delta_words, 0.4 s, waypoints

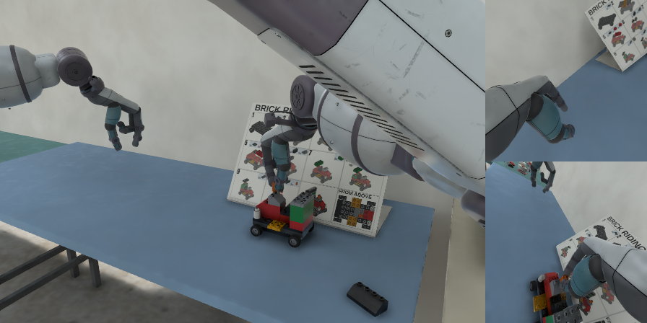R 76 320 810, -1 100 4, -36 -4 93, 0, tips 21 45 153, 24 75 154, 9 55 79. L -344 284 1049, -1 100 0, -64 -1 -77, 20, tips 21 -30 153, 23 -86 155, 9 -54 93. Base. Camera 447, 0 31 95, 100 1 0

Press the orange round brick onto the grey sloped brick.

R down 5 near 1 tipaway 0 open 1t501513495i502487496m500500500 L right 0 tipaway 0 close 1t500500500i500500500m500500500 B499500500
